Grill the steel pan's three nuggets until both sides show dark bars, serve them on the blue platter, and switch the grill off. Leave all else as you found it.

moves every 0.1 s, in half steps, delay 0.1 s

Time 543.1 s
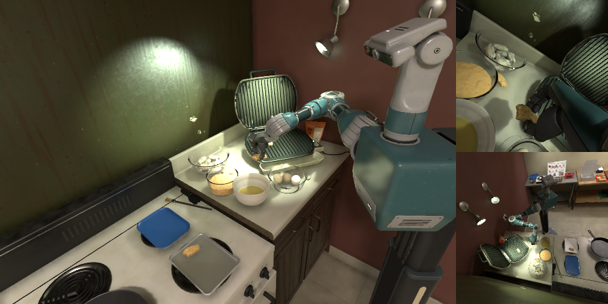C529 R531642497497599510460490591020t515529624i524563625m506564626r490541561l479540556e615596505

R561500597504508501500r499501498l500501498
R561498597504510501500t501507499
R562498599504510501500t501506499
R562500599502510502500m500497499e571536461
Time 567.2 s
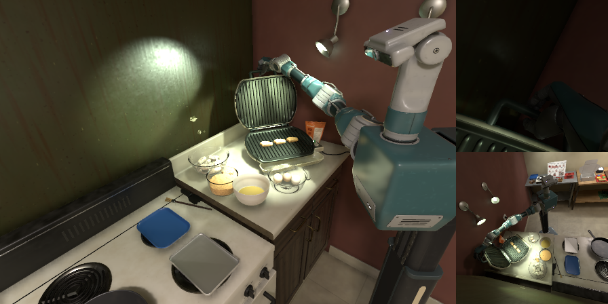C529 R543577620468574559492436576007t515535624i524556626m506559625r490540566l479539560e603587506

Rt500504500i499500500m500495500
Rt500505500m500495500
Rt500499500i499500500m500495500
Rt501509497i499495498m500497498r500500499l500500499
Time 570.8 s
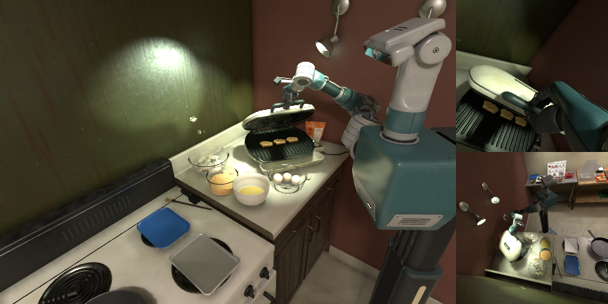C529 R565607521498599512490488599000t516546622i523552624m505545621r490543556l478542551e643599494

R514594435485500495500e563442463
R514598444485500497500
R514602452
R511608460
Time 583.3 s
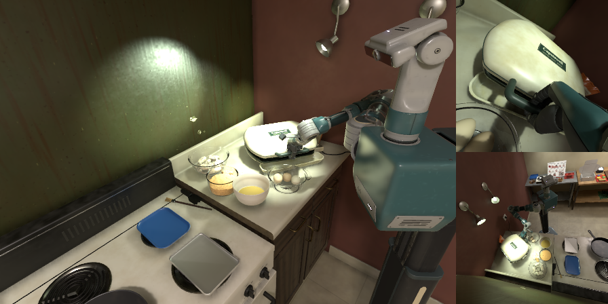C529 R568656505499600505489495599000t515546622i523550624m505544621r490543556l478542551e652590489

hold
hold
hold
hold
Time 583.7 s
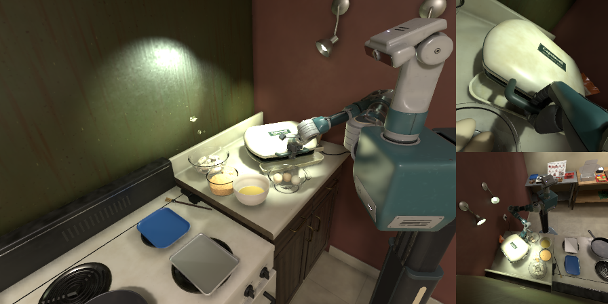C529 R568656505499600505489495599000t515546622i523550624m505544621r490543556l478542551e652590489

hold
hold
hold
hold
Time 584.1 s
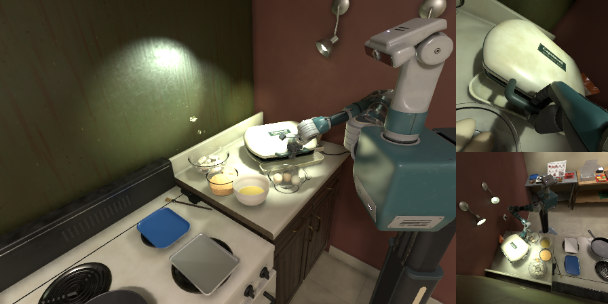C529 R568656505499600505489495599000t515546622i523550624m505544621r490543556l478542551e652590489

hold
hold
hold
hold
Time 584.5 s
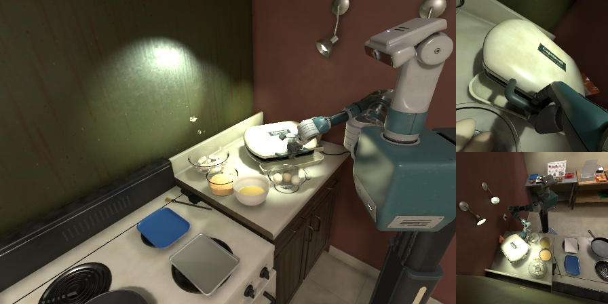C529 R568656505499600505489495599000t515546622i523550624m505544621r490543556l478542551e652590489

hold
hold
hold
hold
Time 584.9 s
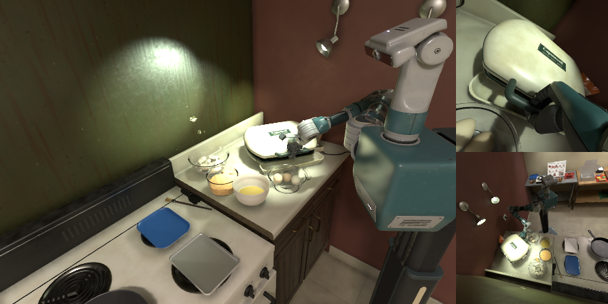C529 R568656505499600505489495599000t515546622i523550624m505544621r490543556l478542551e652590489

hold
hold
hold
hold
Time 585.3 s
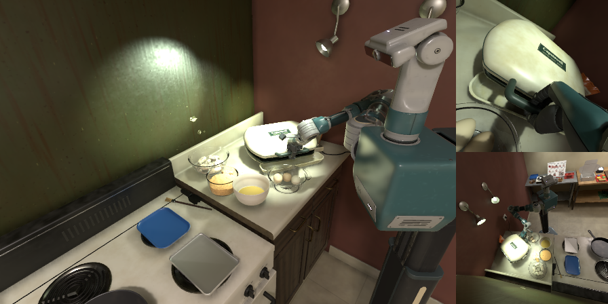C529 R568656505499600505489495599000t515546622i523550624m505544621r490543556l478542551e652590489

hold
hold
hold
hold
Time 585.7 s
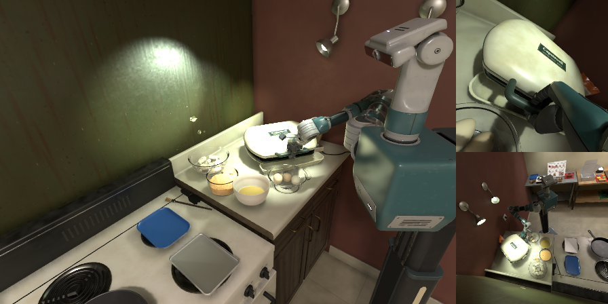C529 R568656505499600505489495599000t515546622i523550624m505544620r490543556l478542551e652590489

hold
hold
hold
hold
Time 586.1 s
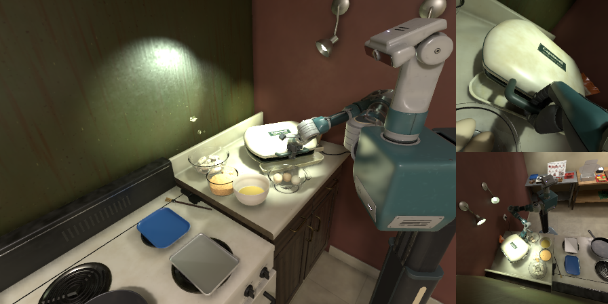C529 R568656505499600505489495599000t515546622i523550624m505544620r490543556l478542551e652590489

hold
hold
hold
hold
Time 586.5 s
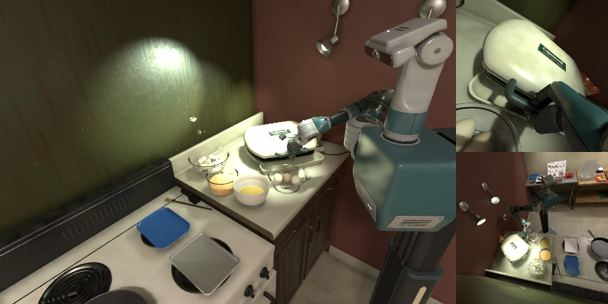C529 R568656505499600505489495599000t515546622i523550624m505544620r490543556l478542551e652590489

hold
hold
hold
hold
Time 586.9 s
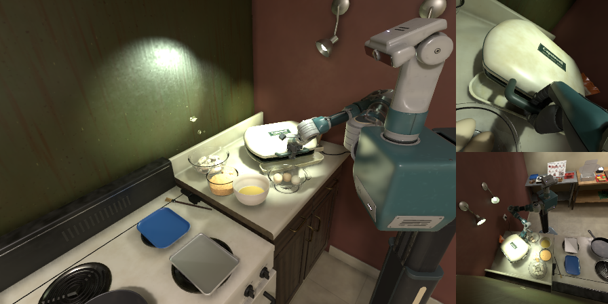C529 R568656505499600505489495599000t515546622i523550624m505544621r490543556l478542551e652590489

hold
hold
hold
hold
